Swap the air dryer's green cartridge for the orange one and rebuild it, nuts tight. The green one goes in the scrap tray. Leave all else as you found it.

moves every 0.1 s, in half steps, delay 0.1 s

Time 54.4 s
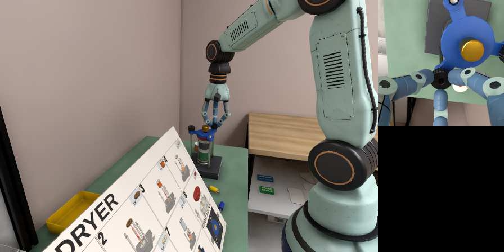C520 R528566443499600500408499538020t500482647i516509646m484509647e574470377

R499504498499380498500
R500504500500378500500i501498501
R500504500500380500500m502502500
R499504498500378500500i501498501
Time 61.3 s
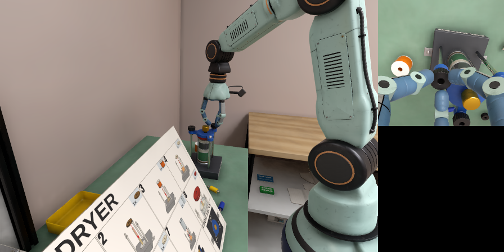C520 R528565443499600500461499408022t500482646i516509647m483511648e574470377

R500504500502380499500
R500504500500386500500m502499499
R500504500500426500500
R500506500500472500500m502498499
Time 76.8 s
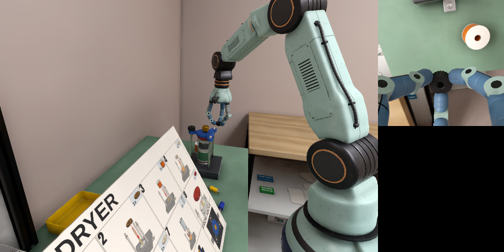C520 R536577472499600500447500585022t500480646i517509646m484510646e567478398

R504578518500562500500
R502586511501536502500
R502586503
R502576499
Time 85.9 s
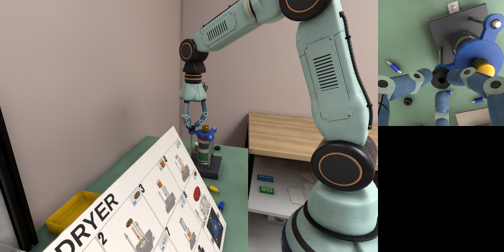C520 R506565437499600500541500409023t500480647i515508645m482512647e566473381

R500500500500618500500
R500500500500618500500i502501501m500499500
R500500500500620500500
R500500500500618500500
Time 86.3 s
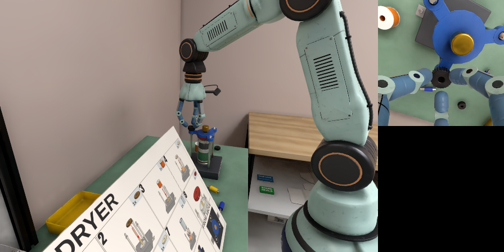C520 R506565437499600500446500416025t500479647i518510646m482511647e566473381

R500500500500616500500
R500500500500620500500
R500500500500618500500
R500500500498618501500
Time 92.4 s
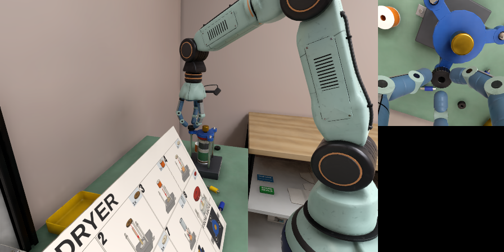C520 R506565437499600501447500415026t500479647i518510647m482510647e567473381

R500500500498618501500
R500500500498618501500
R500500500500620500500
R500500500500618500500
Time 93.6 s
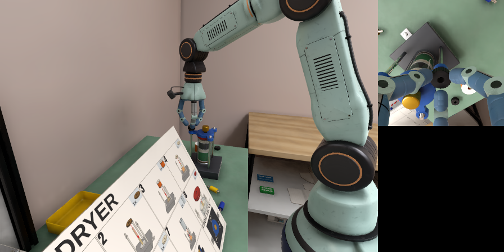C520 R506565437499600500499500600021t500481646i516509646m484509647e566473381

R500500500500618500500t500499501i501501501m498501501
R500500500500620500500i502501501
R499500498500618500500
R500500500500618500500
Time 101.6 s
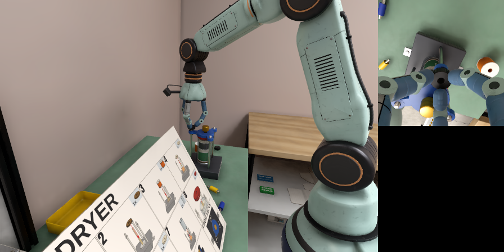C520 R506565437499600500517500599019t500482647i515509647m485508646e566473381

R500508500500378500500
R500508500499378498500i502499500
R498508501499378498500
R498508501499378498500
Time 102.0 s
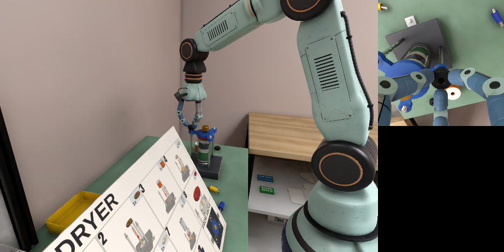C520 R506565437499600500434499575020t500482647i516509646m485508646e566473381

R500508500500378500500i501499501m497504503
R500508500500378500500
R500508500499380498500m497505503
R498508501499380498500
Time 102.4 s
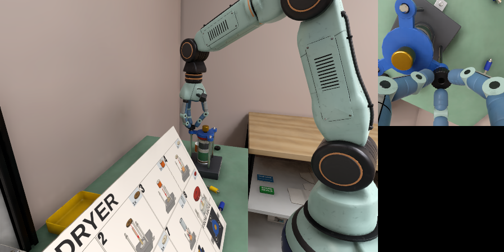C520 R506565437499600501400499495020t500482647i516509647m485509647e567473381

R498508501499380498500
R500508500499378498500m497504501
R500506500500378500500m500499499
R500506500500380500500i501498500m502497498
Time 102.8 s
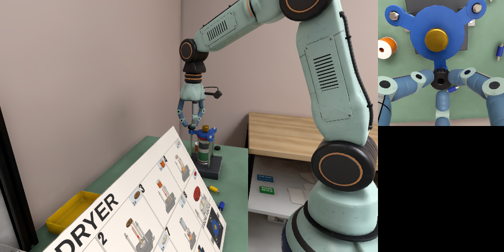C520 R506565437499600500441499419023t500482647i515510647m482513648e566473382

R500506500500380500500t500501500m502497498
R498506501500378500500m502497499
R500506500500378500500
R500506500500386500500m502497499
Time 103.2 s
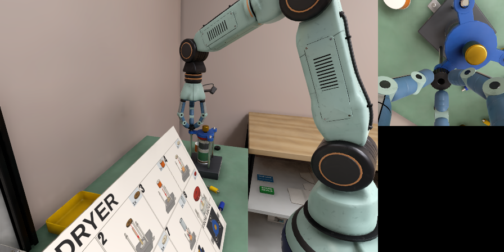C520 R506565437499600500515500401022t500482647i515510646m483511647e566473382

R500506500500428500500i502498501
hold
R500506500500494500500i502497501
Rm503497498
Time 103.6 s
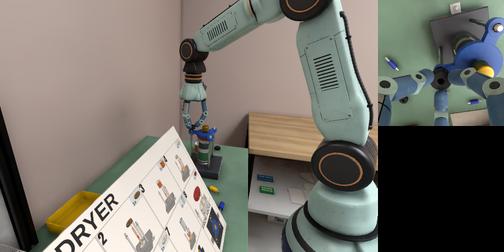C520 R506565437499600500554500416022t500482647i515509647m483510647e566473381

Rt500499499i504499500m501498498
R498500501i505499500
R498494501500506500500t500499500m500499499
R500494500500546500500t500499500i502501500
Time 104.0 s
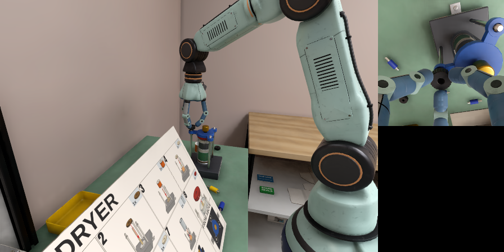C520 R506565437499600500552500415023t500481646i519508647m484509646e566473381

R500498500500588500500i499502500m499501501
R500500500500608500500t500499500i498502500m499502501
R500500500500612500500
R500500500500612500500
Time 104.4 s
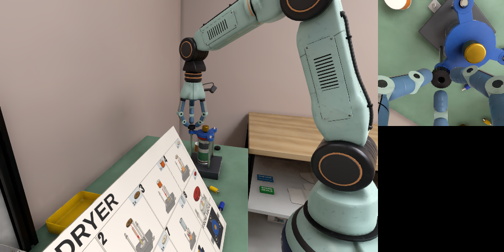C520 R506564437499600500491500400025t500480646i519510647m483510646e567473381

R500500500500610500500
R500500500500614500500
R500500500500612500500
R500500500500610500500
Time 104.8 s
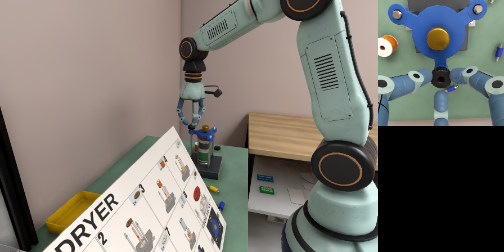C520 R506564437499600500420500440025t500479646i518510647m483510646e567473381

R500500500498612501500
R500500500498612501500
R500500500500612500500
R500500500500612500500
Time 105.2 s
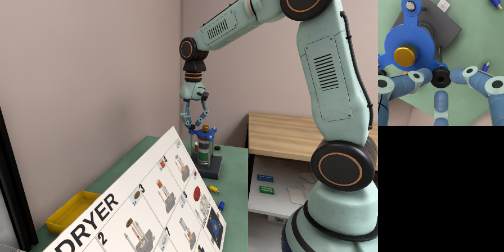C520 R506564437499600500405499530025t500479646i518510647m483510646e567473381

R500500500500614500500
R500500500500614500500
R500502500500612500500t500501500
R500500500500612500500t500506498i491495496m508495496
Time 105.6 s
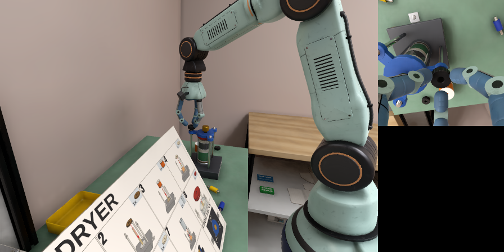C520 R506564437500600500460500591025t500480646i518510647m483510646e566473381

R500500500500614500500t500502500i498499500m502499500
R500500500500612500500t500508497i489494495m510494495
R500500500500610500500t500498501i502501501m498501501
R500500500501612502500t500502499i496498498m503498499
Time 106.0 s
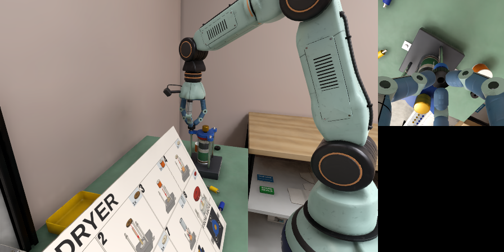C520 R506564437500600500533500594010t500486644i511506644m490506644e566473381

R500500500501612502500t500496502i505503503m495503503
R500500500500612500500m496502502
R500500500500614500500
R500502500500612500500
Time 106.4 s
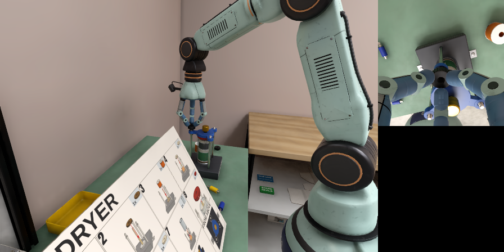C520 R506564437499600500592501538018t500482646i514508646m486508646e567473381

R500502500500604500500
R500506500500566500500
R500510500500514500500
R500508500500456500500
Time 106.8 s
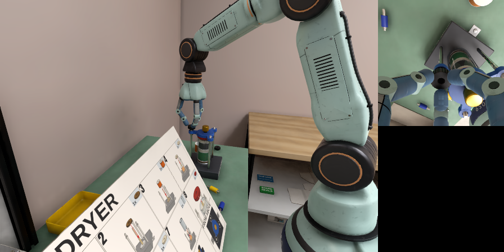C520 R506565437499600500598501480020t500482646i515509647m485509646e566473381

R500506500500410500500
R500506500500392500500t500501500
R500506500500388500500m500502501
R500506500500384500500i501499500
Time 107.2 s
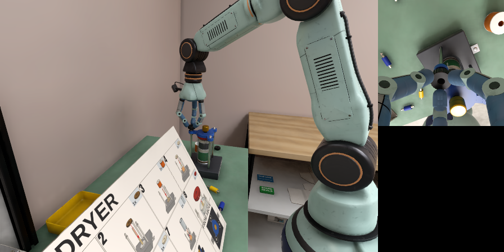C520 R506565437499600500586501551020t500482647i515510646m484508646e566473381

R500506500500384500500m500503502
R500506500500384500500
R500506500499384498500i502499501
R500506500499386498500
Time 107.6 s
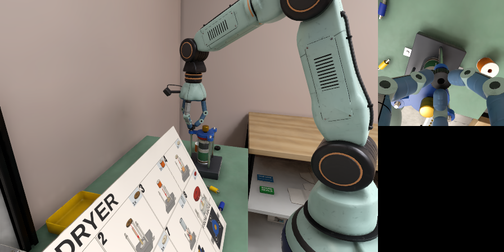C520 R506565437499600500518500598020t500482647i515509646m485508646e566473381

R498506501500386500500m499503501
R498506501500384500500
R500508500500386500500
R500508500500386500500
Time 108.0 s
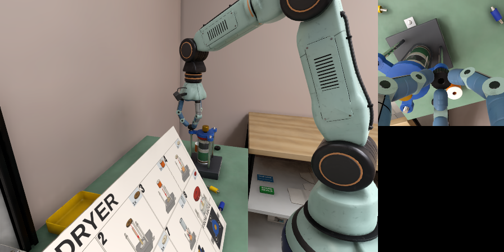C520 R506565437499600500438499579020t500482647i516509647m485508646e566473381

R498506501499386498500m499504502
R498506501499384498500i501499500
R500506500500384500500m498503502
R500506500500386500500
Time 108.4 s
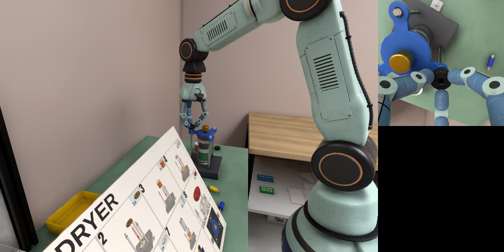C520 R506565437499600500400499506022t500482647i516509646m484511648e567473381

R500506500499394498500
R500506500499432498500m500500499
R500504500500474500500m501499499
hold
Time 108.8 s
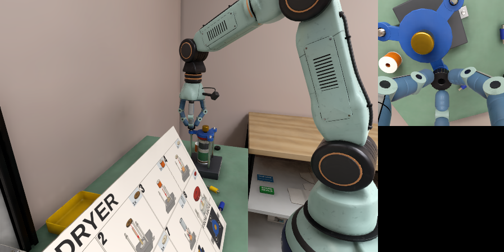C520 R506565437499600500409499457022t500482647i516509646m483512648e566473382

Rt500501500m501498499
Rt500494500i506503501m496501499
R500502500t500492500i508504501m494502499
R500498500t500491500i508505501
R500498500t500497500i503502500m497501500
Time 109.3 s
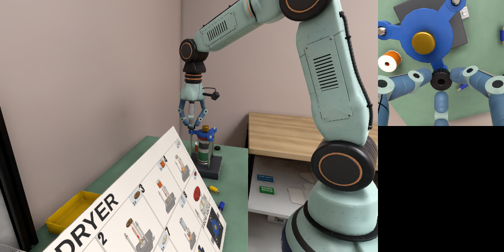C520 R506565437499600500410499456030t500477647i520511647m480512647e566473382

R500504500i500500499
R500510500
R500510500t500505500i495497500m504498500
R500508500i496498500
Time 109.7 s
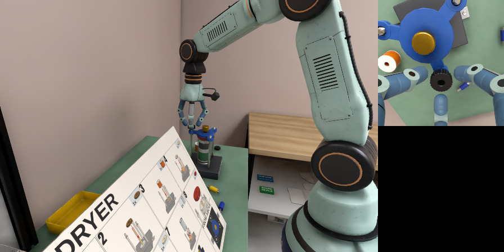C520 R506566437499600500410499456036t500474647i523513646m478513647e566473382

Rt500505500i496498500m505497500
Rt500505500i495498500m505497500
Rt500505500i496498500m504497500
Rt500502499i497499499m503498499
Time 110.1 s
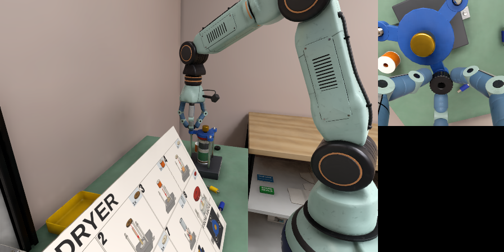C520 R506567437499600500410499456025t500480647i518510647m482510647e566473382

Rt500506497i492495496m508495496
Rt500510495i487493493m513492492
R500500500500494500500t500510495i487492493m514492492
R500498500500466500500
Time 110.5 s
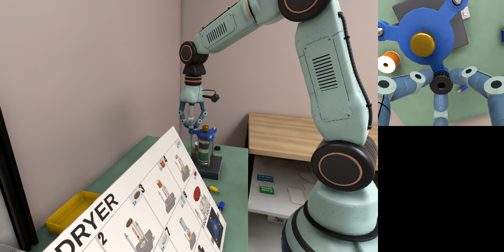C520 R506567437499600500411499455022t500481646i517509646m484509646e566473382

R500496500500436500500i487493493m512493493
R500496500500422500500
R500496500500426500500m512493494
R500498500500454500500
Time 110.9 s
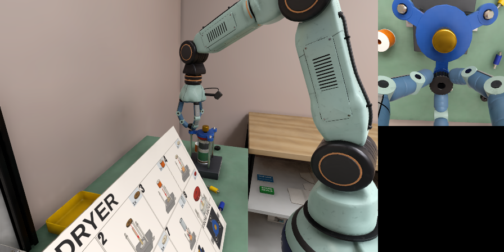C520 R506566437499600500445499416022t500481646i517509646m484509646e566473382

hold
hold
hold
R500484500
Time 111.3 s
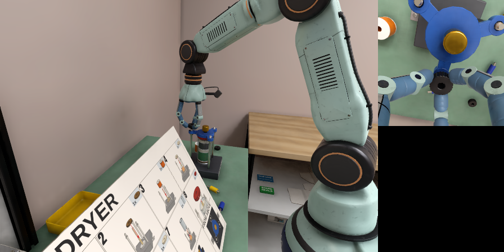C520 R506566437499600500451499413022t500481646i517509646m484509646e566473382

R497466499
R483460496
R464466492500498500500
R434482485
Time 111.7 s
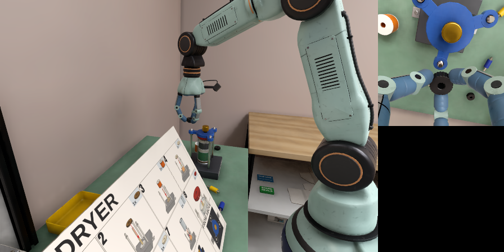C520 R502558436499600500452500412022t500481646i517509646m484509646e566473381

R410504481500498500500
R402538479500498500500
R405566479
R416586482501498502500
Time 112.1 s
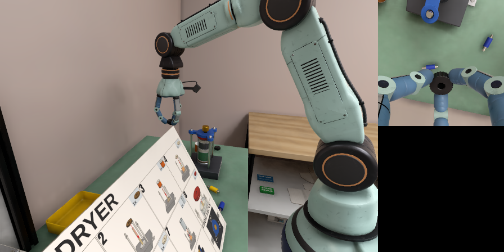C520 R485563432500600500453500412022t500481646i517509646m484509646e557478385

R427600485499496503500
R429606485
R431606484
R439600486501498502500
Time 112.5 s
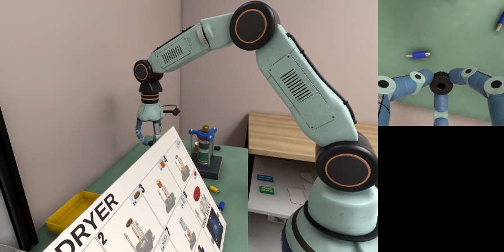C520 R466587428500600499454499411022t500481646i517509646m484509646e538492391

R450590489
R470576493
R490560499
R500540500
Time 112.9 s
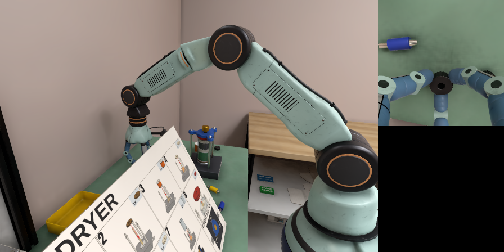C520 R459602427500600500455500411022t500481646i517509646m484509646e530500393

R500524500
R500512500
hold
Rm512492494
